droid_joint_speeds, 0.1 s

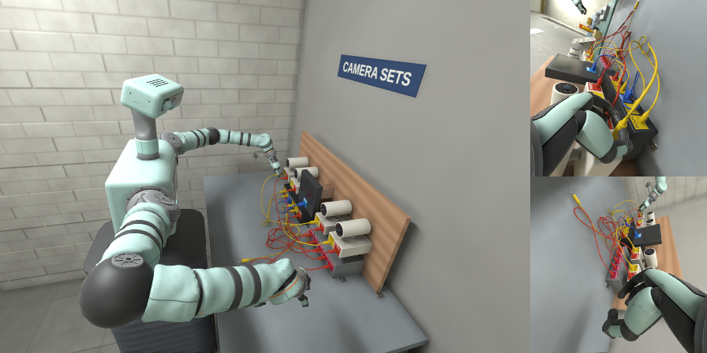R joints 64 114 -80 118 137 -26 -75, 420 -417 193, 44 -20 -88, 42 91 0, 12, tips 14 22 91, 14 56 91, 5 37 62. L joints 60 66 -57 67 138 -66 -74, 592 344 124, 37 4 -93, -10 99 0, 2, tips 16 -28 91, 17 -47 92, 6 -38 52. Torso joints 296. Base. Camera 175 -786 779, 25 84 -48, 96 -26 5

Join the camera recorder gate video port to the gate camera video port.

[0.00, 0.00, 0.00, 0.00, 0.00, 0.00, 0.00, 0.85, 0.000, 0.000, 0.000, 0.000, 0.000, 0.000, 0.000, 0.000, 0.000, 0.03, -0.04, 0.00, -0.07, 0.00, -0.03, -0.01, 1.00, 0.000, 0.000, 0.000, 0.000, 0.000, 0.000, 0.000, 0.000, 0.000, 0.000, 0.000, 0.000, 0.00]
